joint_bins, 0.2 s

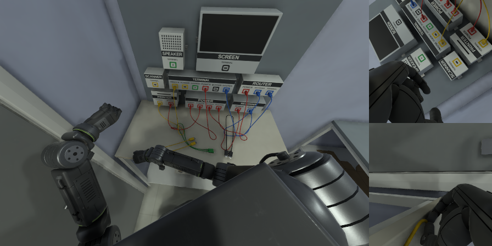R joints 14 8 -48 87 18 -38 -57, 478 71 852, 64 -1 -77, 2 100 0, 0, tips 14 33 90, 16 45 91, 6 37 55, -9 36 48, -18 35 44. L joints 11 2 -6 130 33 -62 -102, 540 98 1178, 98 5 -18, -5 100 0, 14, tips 14 -21 90, 14 -58 91, 5 -37 62, -8 -34 55, -18 -33 50. Torso joints 853. Base. Head -25 52. Camera 121 -31 1516, 56 -26 -79, -42 -91 0

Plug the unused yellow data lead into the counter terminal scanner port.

128 128 128 128 128 128 128 44 128 121 130 127 134 129 128 128 129 128 127 130 128 128 131 128 128 128 128 128 128 128 45 128 128 128 128 128 128 128 128 128 128 128 128 128 128 128 128 128 128 128 128 128
